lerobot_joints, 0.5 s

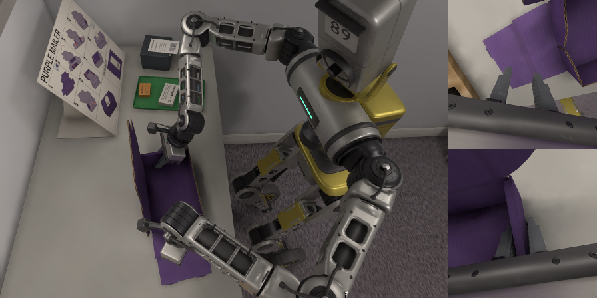R joints 89 32 -113 108 47 -66 93, 493 -108 20, 53 -1 -85, -2 -100 0, 17. L joints 87 44 -89 94 88 -89 11, 475 204 92, 0 -1 -100, -63 -78 0, 33. Torso joints 364. Base. Camera 495 419 892, -21 -50 -84, -96 27 8
{"right_j1.pos": 88.8, "right_j2.pos": 31.9, "right_j3.pos": -112.6, "right_j4.pos": 108.3, "right_j5.pos": 47.0, "right_j6.pos": -66.0, "right_j7.pos": 93.3, "right_grip.pos": 16, "left_j1.pos": 86.6, "left_j2.pos": 43.8, "left_j3.pos": -88.7, "left_j4.pos": 94.2, "left_j5.pos": 87.6, "left_j6.pos": -88.8, "left_j7.pos": 11.3, "left_grip.pos": 30, "t1.pos": 364.5, "forward.pos": 0.0, "left.pos": 0.0, "turn_left.pos": 0.0}

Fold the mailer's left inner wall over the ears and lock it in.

{"right_j1.pos": 86.9, "right_j2.pos": 31.3, "right_j3.pos": -113.9, "right_j4.pos": 107.0, "right_j5.pos": 43.1, "right_j6.pos": -65.3, "right_j7.pos": 95.1, "right_grip.pos": 16, "left_j1.pos": 83.8, "left_j2.pos": 48.1, "left_j3.pos": -88.9, "left_j4.pos": 92.7, "left_j5.pos": 85.6, "left_j6.pos": -86.8, "left_j7.pos": 26.3, "left_grip.pos": 19, "t1.pos": 363.2, "forward.pos": 0.0, "left.pos": -0.1, "turn_left.pos": 0.0}
